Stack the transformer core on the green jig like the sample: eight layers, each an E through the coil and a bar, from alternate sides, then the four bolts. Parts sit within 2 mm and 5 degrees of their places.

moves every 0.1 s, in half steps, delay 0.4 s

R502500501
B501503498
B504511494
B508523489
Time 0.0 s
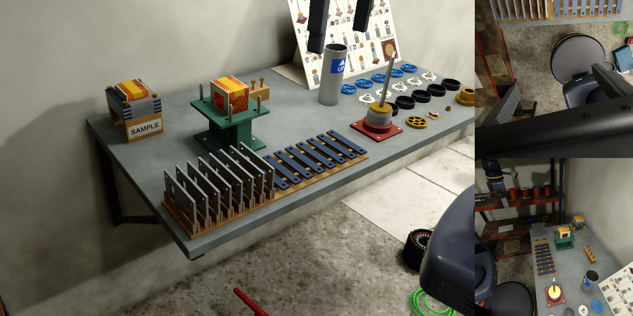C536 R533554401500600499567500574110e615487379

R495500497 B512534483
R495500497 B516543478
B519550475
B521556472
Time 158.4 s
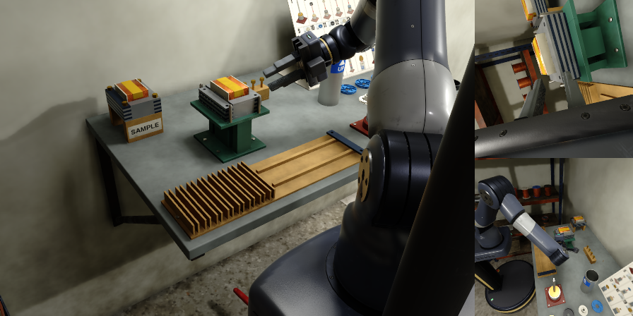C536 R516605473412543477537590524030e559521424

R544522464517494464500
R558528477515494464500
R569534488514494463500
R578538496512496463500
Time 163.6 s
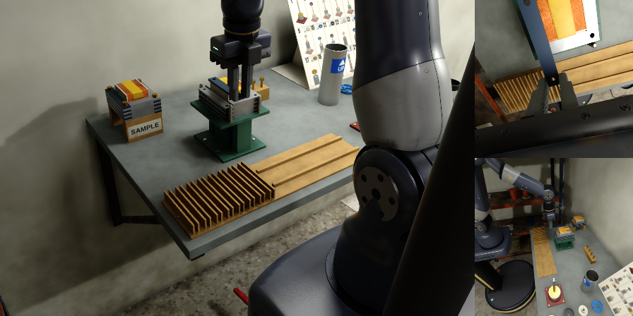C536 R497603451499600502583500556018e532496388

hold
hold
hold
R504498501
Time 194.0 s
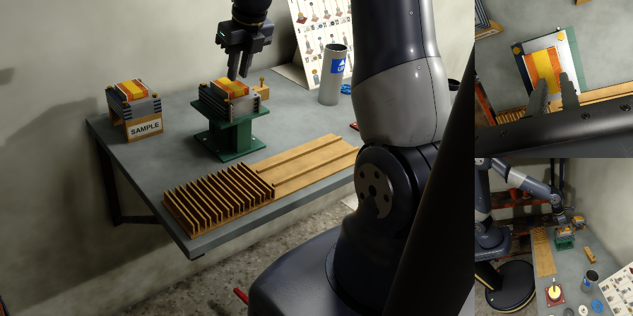C536 R499601475485597519583502556020e534498394

R530518597
R528532596
R526544590
R524556583504500501500
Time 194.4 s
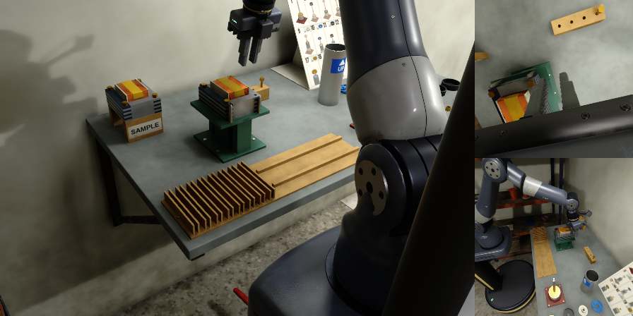C536 R505602498487598518583501556020e534509410

R523562579505502503500
R519554565505502503500
R515542550
R508522529
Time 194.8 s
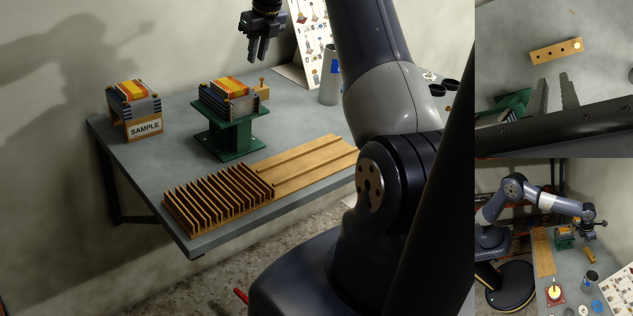C536 R511611518487598518583501556020e535525426

R505508511502500501500
hold
hold
hold
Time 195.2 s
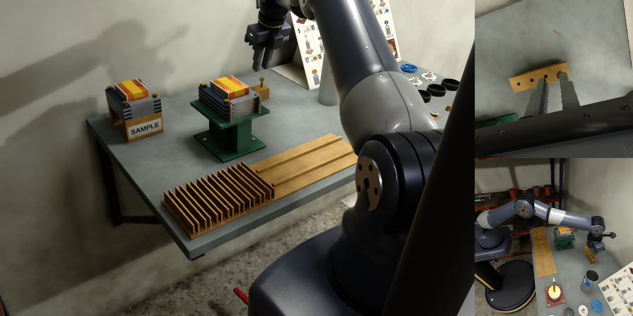C536 R515622531486597520583501556020e537544437

hold
hold
R497496497
hold
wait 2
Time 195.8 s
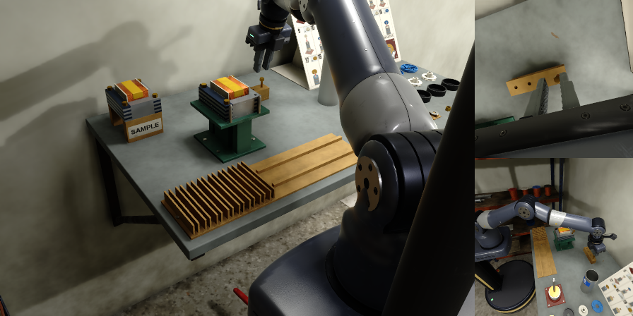C536 R515623532485597520583501556020e537546438

R509516495
R514534492
R511536495
R503524497
R499512498
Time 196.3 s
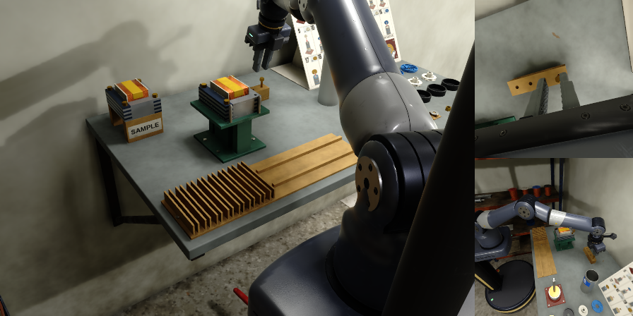C536 R515622532485597520583501556020e537546438

hold
hold
R501498498500500500480
hold
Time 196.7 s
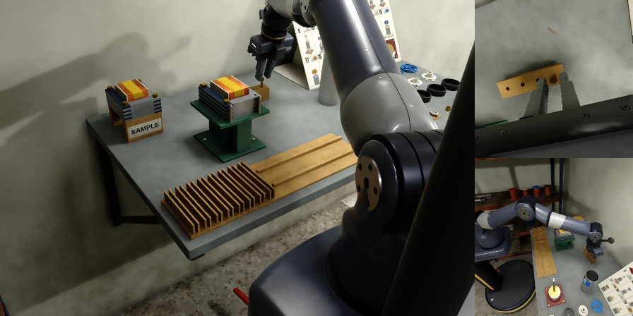C536 R517629531485597520583501556020e538547438

hold
hold
R499496498
R499480498
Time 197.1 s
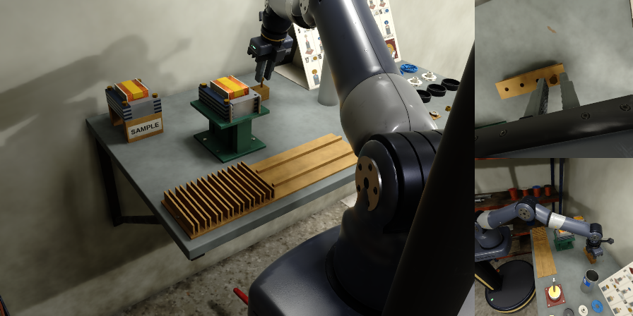C536 R517630531485597520583501556016e537547439

R500462500
R502448499
R501440496
R499432475
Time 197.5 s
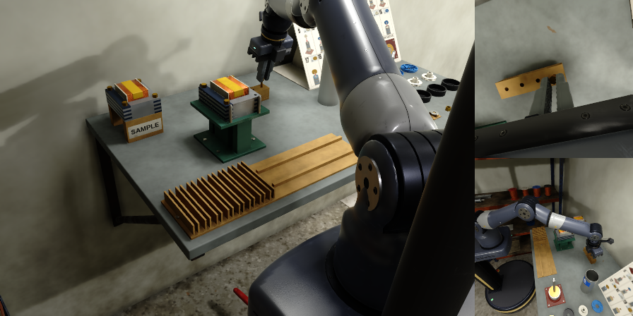C536 R517629531485597520583501556010e538547439

R496426457
R495414447
R494414443
R494414437
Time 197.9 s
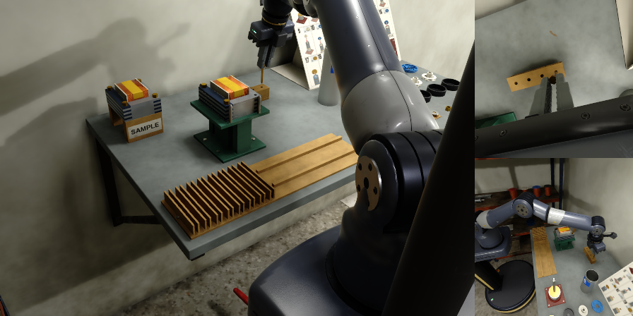C536 R517618531485597520583501556010e538543437

R493422433500500500500
R492440421
R490460409
R489478399
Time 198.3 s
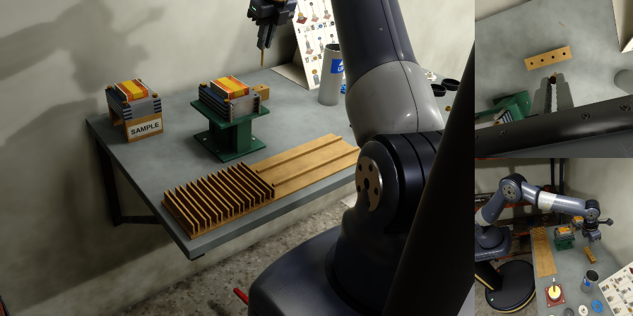C536 R515600519485597521583501556010e538526427

R489492397
R487500398
R489502397
R490506401
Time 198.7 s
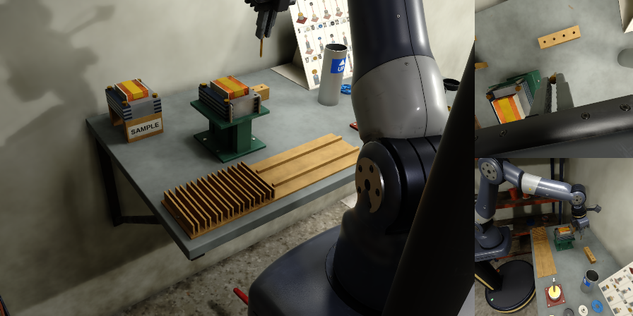C536 R513589502485597521583501556010e539509412

R490510407
R492520436
R497530468
R499524490
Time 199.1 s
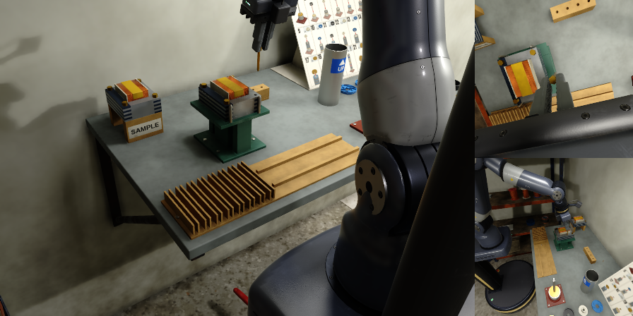C536 R510589480485597521583500556010e539497394

hold
R502498499
hold
hold
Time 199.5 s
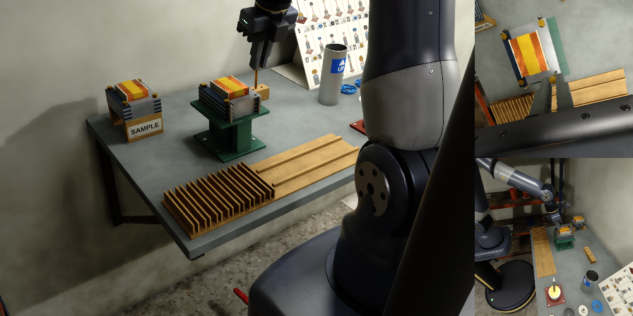C536 R509594468485597521583501556010e540494386

hold
R502500499
hold
R502500499
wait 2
R500504500
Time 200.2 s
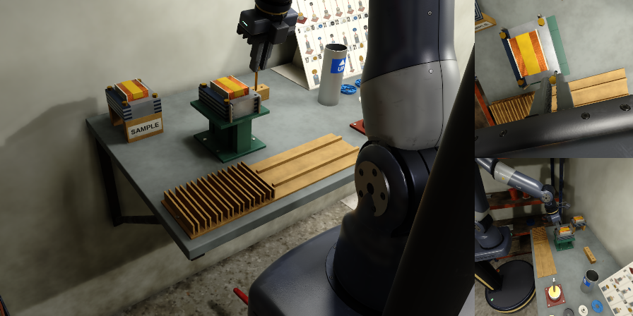C536 R509594468485597521583501556010e540494386

R500510500498500501500
R502516499
R502520499
R501530498
R499538498
R500542500
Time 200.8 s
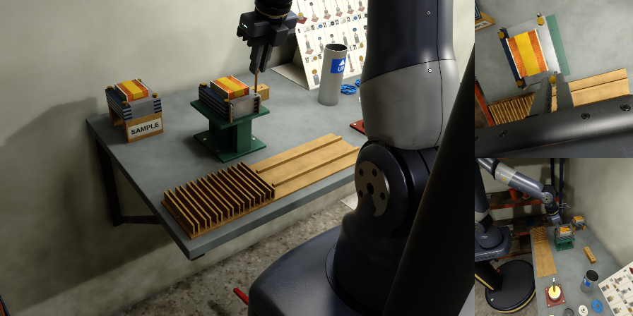C536 R509596468485597520583501556010e540494387

R500542500
R502532499
R502518499
hold
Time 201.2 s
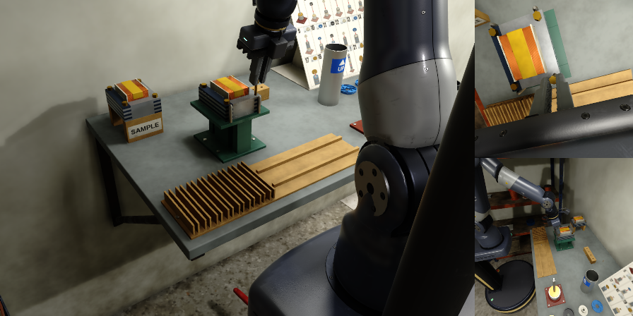C536 R509603468485597520583501556010e539495390

R499500498500500500510
R499500498500500500507
hold
hold
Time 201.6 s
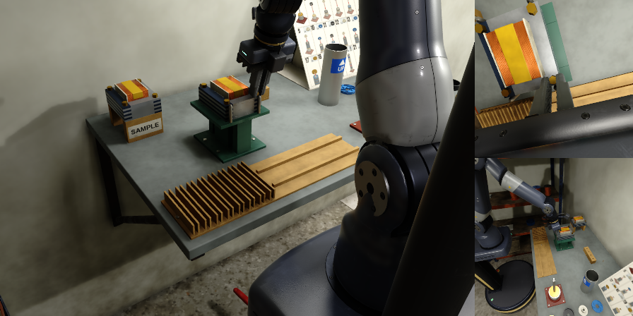C536 R509609468485597520583501556010e538497394

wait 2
R505472496
R507444488500500500540
R509430458500500500540
R508432429499500498540
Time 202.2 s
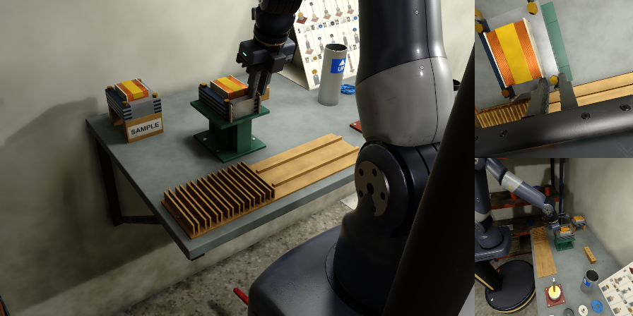C536 R509609468485597520583501556017e538497394

R506446429499498498540
R506466448500498500540
R502484472500500500540
R501494489500500500540
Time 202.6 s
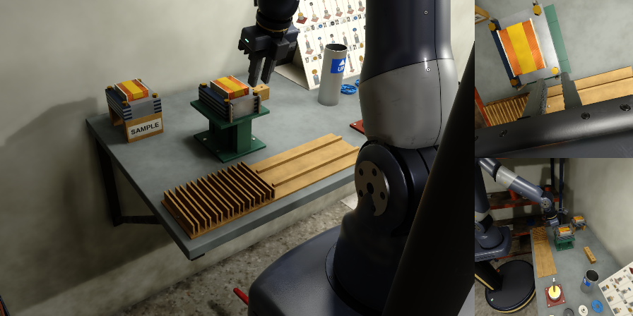C536 R510599464485597520583501556028e540494386

R502500499498500499540
R502500501498500501537
R501500502500500500500
hold
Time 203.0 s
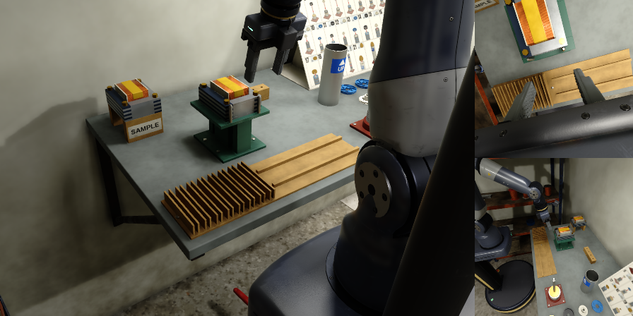C536 R511591453486597520583501556064e544489373

hold
hold
hold
hold
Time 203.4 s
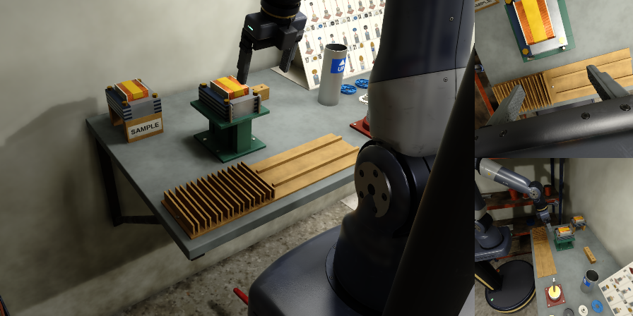C536 R511591453486597520583501556100e544489373

hold
hold
hold
hold
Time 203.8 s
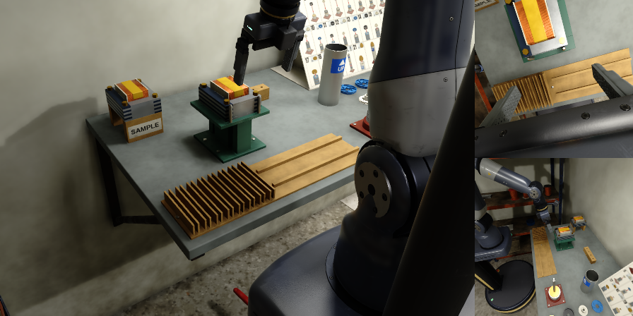C536 R511591453486597520583501556110e544489373

hold
hold
hold
hold
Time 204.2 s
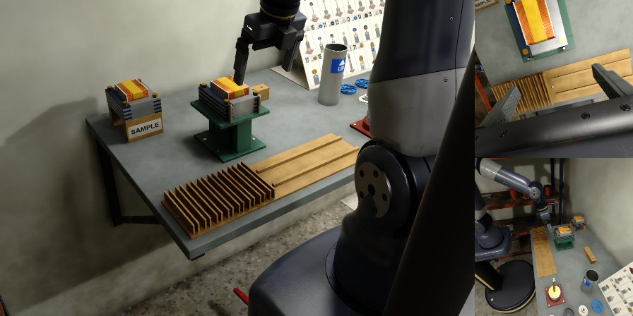C536 R511591453486597520583501556110e544489373

done
